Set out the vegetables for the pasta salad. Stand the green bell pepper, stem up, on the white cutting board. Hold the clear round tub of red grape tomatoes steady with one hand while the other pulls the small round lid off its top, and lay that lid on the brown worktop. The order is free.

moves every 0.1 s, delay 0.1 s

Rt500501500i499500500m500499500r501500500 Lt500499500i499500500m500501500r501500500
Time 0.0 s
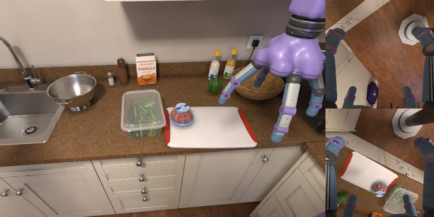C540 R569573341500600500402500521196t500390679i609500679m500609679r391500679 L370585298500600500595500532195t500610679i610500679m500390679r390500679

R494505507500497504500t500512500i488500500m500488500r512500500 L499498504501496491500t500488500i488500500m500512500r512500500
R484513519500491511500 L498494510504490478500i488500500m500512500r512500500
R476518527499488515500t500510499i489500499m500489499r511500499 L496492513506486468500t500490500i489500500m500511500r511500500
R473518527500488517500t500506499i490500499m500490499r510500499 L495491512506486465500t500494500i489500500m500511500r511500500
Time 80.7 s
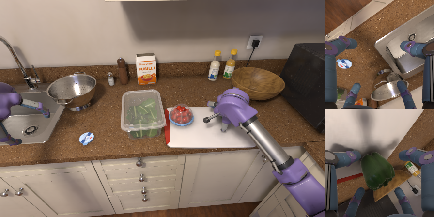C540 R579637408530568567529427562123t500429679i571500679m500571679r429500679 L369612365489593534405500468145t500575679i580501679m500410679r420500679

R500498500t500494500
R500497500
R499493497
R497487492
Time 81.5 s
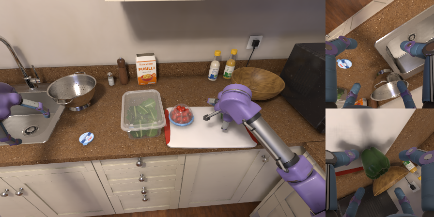C540 R576626402530568567529427561124t500427679i571500679m500571679r429500679 L369612365489593534405500468145t500575679i580501679m500410679r420500679

R499451480
R502453484
R504461488
R504469491
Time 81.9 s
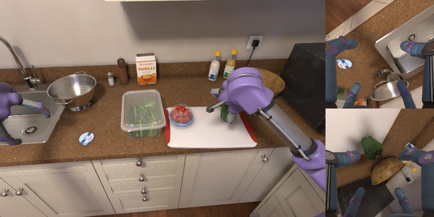C540 R576605394530568567528426561123t500429679i571500679m500571679r429500679 L369612365489593534405500468145t500575679i580501679m500410679r420500679

R502481494
R501492498
hold
hold
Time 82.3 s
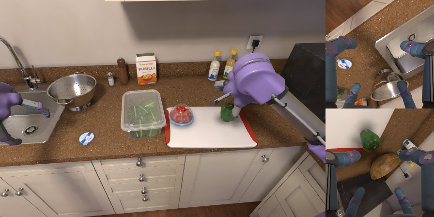C540 R577600392530568567529427562123t500429679i571500679m500571679r429500679 L369612365489593534405500468145t500575679i580501679m500410679r420500679

hold
hold
hold
hold
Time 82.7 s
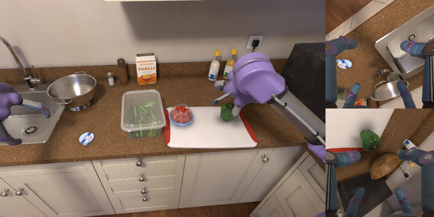C540 R577600392530568567529427562123t500429679i571500679m500571679r429500679 L369612365489593534405500468145t500575679i580501679m500410679r420500679

hold
hold
hold
